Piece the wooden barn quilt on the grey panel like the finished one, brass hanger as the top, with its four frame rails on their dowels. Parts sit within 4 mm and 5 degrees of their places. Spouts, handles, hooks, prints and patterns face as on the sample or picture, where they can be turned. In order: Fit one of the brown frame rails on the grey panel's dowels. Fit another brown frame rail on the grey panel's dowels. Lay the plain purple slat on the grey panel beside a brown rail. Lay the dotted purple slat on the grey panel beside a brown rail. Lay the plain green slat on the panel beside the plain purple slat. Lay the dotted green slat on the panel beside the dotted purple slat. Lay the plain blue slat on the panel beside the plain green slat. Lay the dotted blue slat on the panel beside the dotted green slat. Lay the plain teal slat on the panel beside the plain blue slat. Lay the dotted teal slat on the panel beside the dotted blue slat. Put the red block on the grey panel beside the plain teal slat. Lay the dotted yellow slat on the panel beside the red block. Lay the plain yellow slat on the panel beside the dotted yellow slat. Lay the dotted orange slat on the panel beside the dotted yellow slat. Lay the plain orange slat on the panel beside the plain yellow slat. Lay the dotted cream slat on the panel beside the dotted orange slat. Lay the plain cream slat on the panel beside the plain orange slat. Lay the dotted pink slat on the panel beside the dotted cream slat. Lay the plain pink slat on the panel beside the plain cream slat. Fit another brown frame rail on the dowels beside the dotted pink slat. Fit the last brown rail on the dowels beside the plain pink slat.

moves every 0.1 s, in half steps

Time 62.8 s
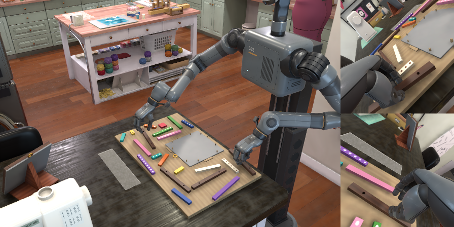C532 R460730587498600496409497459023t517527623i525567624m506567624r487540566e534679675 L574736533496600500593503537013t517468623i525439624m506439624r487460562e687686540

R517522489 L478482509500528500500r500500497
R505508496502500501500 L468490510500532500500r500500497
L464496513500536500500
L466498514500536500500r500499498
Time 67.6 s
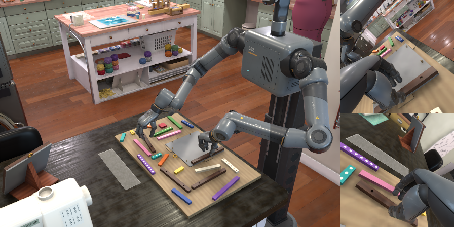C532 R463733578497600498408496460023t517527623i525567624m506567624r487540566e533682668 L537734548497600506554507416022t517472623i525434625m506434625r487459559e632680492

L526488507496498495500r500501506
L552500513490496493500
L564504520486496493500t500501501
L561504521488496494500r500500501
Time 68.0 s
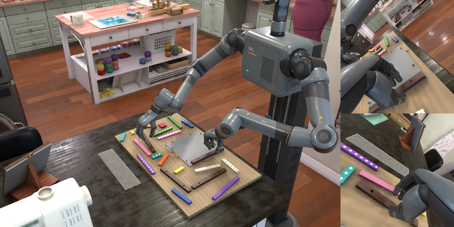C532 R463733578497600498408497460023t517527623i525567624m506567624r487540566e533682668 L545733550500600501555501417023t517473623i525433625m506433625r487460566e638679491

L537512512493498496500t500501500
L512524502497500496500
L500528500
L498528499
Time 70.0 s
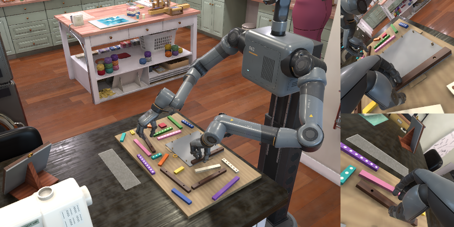C532 R464732578497600498408496460023t517527623i525567624m506567624r487540566e533682668 L529737537502600497556496417022t517474623i525435623m506435623r487460566e623678491

L503498495i500497502m500497501
L506476492i500496502
L513472480500496500500m500498501
L524480463501492503500i500501500m500500501
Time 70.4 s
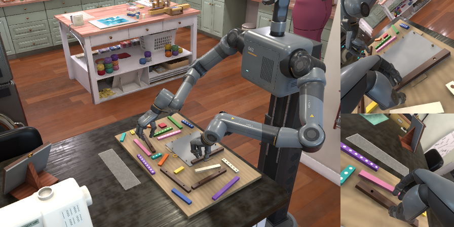C532 R463733578497600498408497460023t517527623i525567624m506567624r487540566e533682668 L530733535503600497557496418025t517474623i525432625m506432625r487460566e625676490

L539490437503490504500m500501500
L551496414503490504500
L554500404505488503500
L553502401505488503500
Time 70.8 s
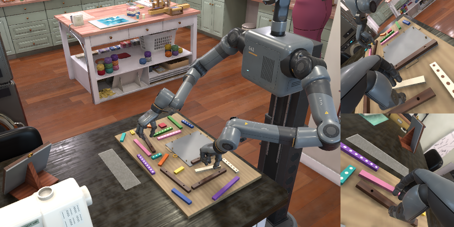C532 R463733578497600498408496460023t517527623i525567624m506567624r487540566e533682668 L540732518501600500564500423024t517474623i525433625m506433625r487460566e639670485

L552506403504488502500
L551510409504488502500
L542514427504490502500
L528516449501492503500
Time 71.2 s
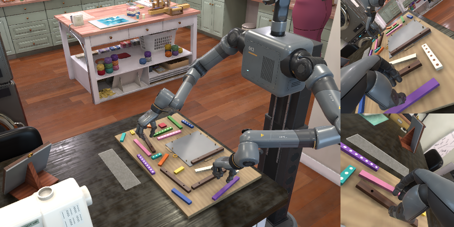C532 R463733578497600498408496460023t517527623i525567624m506567624r487540566e533682668 L550734499498600503570503429024t517474623i525433625m506433625r487460566e651664484

L514512473500494500500
hold
L500502500500500500500
hold
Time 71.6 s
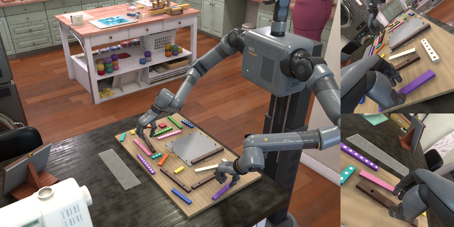C532 R463733578497600498408496460023t517527623i525567624m506567624r487540566e533682668 L552735496498600503572504431024t517474623i525433625m506433625r487460566e653664484

hold
R500512500
R500524500
R500526500
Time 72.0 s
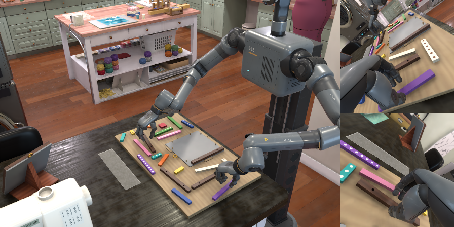C532 R463735578497600498408496460023t517527623i525567624m506567624r487540566e534683667 L552736496498600503572504431024t517474623i525433625m506433625r487460566e653664484

R500522500t500501500i500498500m500497500
R502514501t500507500i499493500m500495500
R503506499t500509500m500495500
Rt500503500m500495500
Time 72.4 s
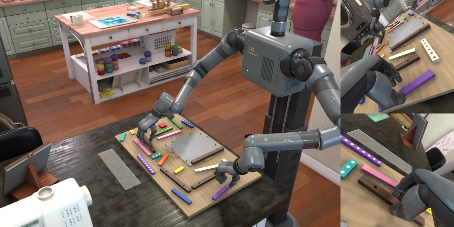C532 R463739578497600498408496460015t517531623i525562625m506563625r487540566e535684667 L552736496498600503572504431024t517474623i525433625m506433625r487460566e653664484

Rt500499500i500499500m500499500
Rt500503499i500498499m500498499r500500499
R497498501t501509498i500497499m500497499r500500497
R499486502t501511497i500496499m500496498
R503472499r500500497
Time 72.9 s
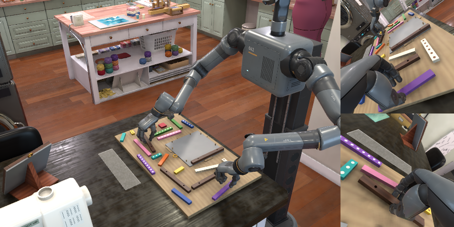C532 R463738578497600498408497460013t517532623i525562624m506561625r487540565e534684667 L552736496498600503572504431024t517474623i525433625m506433625r487460566e653664484

R521468499500498500500i499494498m500495498r500500497
R542472501500496500500r500500497
R570482505500494500500r500500497
R592490505500494500500r500500497e529504540
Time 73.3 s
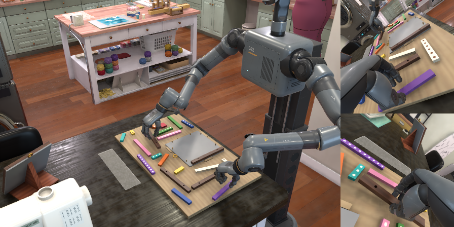C532 R472732578497600498410496457013t517532623i525561624m506561624r487540560e537684672 L552736496498600503572504431024t517474623i525433625m506433625r487460566e653664484

R603496506500494500500
R604498504500494500500r500501498
R605500502501494498500
R602502503501494498500
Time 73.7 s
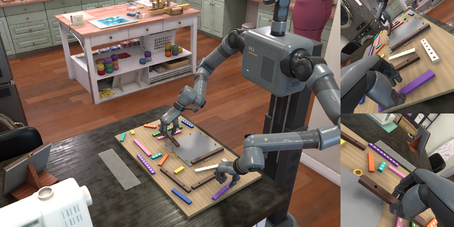C532 R494731579496600498412496453013t517532623i525561624m506561624r487541558e545686679 L552736496498600503572504431024t517474623i525433625m506433625r487460566e652664484

R602502503500494500500r500501499e536508526
R602500503500494500500e534506522
R604500504501494498500e536510518
R604502504501494498500e539512516
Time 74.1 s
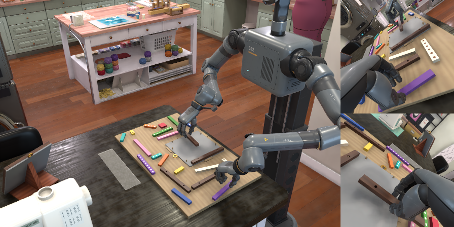C532 R516732580496600498414496450013t517532623i525561624m506561624r487542557e553688684 L552736496498600503572504431024t517474623i525433625m506433625r487460566e652664484

R602504503501494498500e540512514
R597504503500494500500e539510511
R580506503498494499500
R553506503501494498500
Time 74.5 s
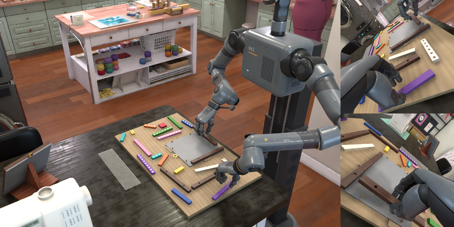C532 R537733580496600497416495446013t517532623i525561624m506561624r487542557e562690686 L552736496498600503572504431024t517474623i525433625m506433625r487460566e652664484

R527506500501496498500
hold
hold
hold
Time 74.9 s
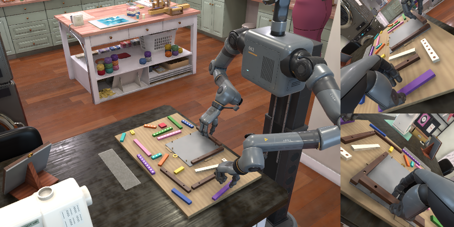C532 R540734580497600498417496444013t517532623i525561624m506561624r487542557e563690686 L552736496498600503572504431024t517474623i525433625m506433625r487460566e652664484

R499502502500498500500
R498504504498496499500
R498506504
R499506502
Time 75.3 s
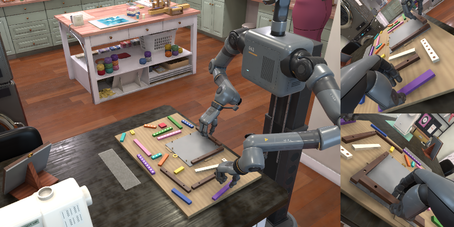C532 R540734581498600497418496443013t517532623i525561624m506561624r487542557e563689688 L552736496498600503572504431024t517474623i525433625m506433625r487460566e653664484

R498506499
R499504497
hold
R500502500
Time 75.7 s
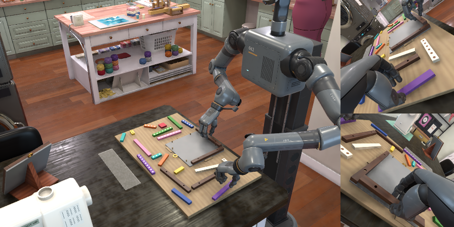C532 R540735581498600497418496443013t517532623i525561624m506561624r487542557e563690687 L552736496498600503572504431024t517474623i525433625m506433625r487460566e653664484

R500508500
R500510500
R500506500
hold
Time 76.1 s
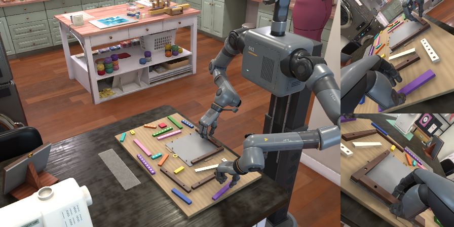C532 R540737581498600497418496443013t517532623i525561624m506561624r487542557e563690687 L552736496498600503572504431024t517474623i525433625m506433625r487460566e653664484

hold
Rt500507498i500496499m500497499r500501500
Rt500503500i500499500m500499500r500501500
Rt500499500i500501500m500501500r500499500
Rt500499500i500501500m500501500r500499500
Rt500498500i500502500m500502500
R499496502t500498500i500502500m500503500
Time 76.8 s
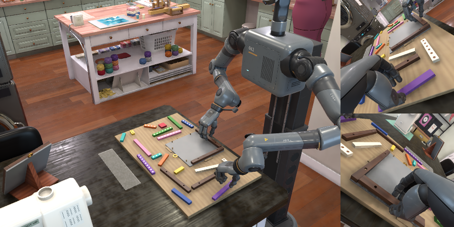C532 R540737581498600497418496443016t517530624i525563625m506563625r487542557e563690687 L552736496498600503572504431024t517474623i525433625m506433625r487460566e652664484

R499486502t500497500i500503500m500503500
R500476500t500498500i500503500m500503500r500499503
R501474498r500499505
R504478497t500499500r500498506
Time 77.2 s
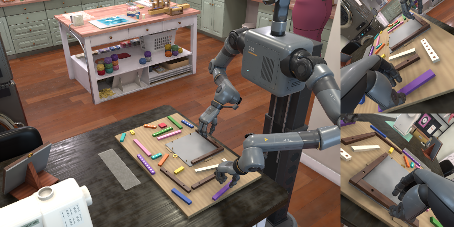C532 R540732581498600497418496443022t517528624i525566625m506566625r487541561e563690687 L552736496498600503572504431024t517474623i525433625m506433625r487460566e652664484

R523488482505502496500m500501500r500499506
R544498467506502492500r500500505e503534450
R553502458507502490500
R552504461506502492500
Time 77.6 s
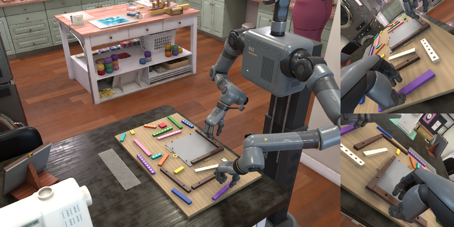C532 R549731574503600501417503444023t517527624i525567625m506567625r487540566e564696679 L552736496498600503572504431024t517474623i525433625m506433625r487460566e653664484

R533514476505500496500
R510524494
R499528502
R499528502
